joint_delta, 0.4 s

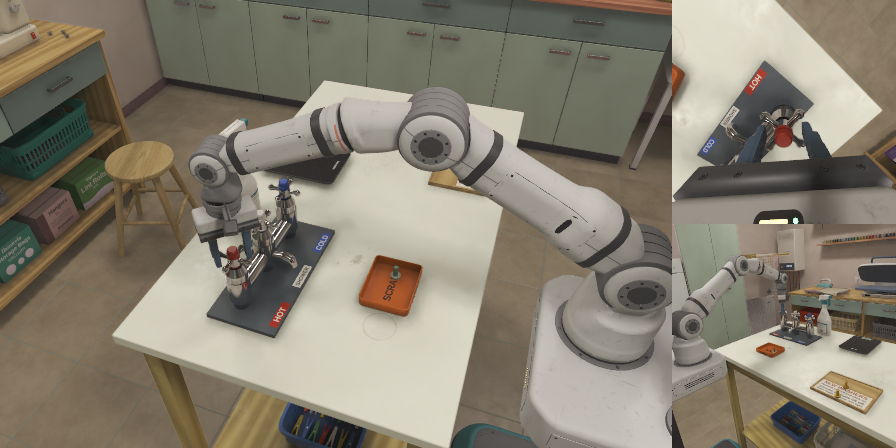R joints -8 52 60 0 68 53, 750 101 155, 0 1 -100, 71 71 0, 50. Torso joints 580. Base. Camera 279 728 900, 28 -70 -66, -93 -36 -1

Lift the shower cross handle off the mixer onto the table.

R502479492495523580500 B500500500
